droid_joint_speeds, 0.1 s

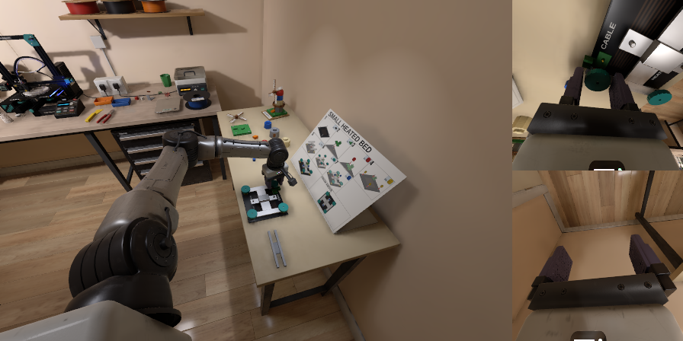R joints 69 38 -78 134 77 -101 92, 351 -121 937, 0 0 -100, -1 100 0, 94. L joints 22 78 -35 91 79 -78 105, 419 583 841, 0 0 -100, -99 -13 0, 44. Torso joints 389. Base. Head 73 45. Camera 184 78 1461, 21 68 -70, 96 -29 0

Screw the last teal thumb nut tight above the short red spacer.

[0.00, 0.00, 0.00, 0.00, 0.00, 0.00, 0.00, 0.00, -0.07, -0.02, 0.10, 0.00, -0.03, -0.02, 2.03, 0.53, 0.000, 0.000, 0.000, 0.00, 0.00, 0.00]
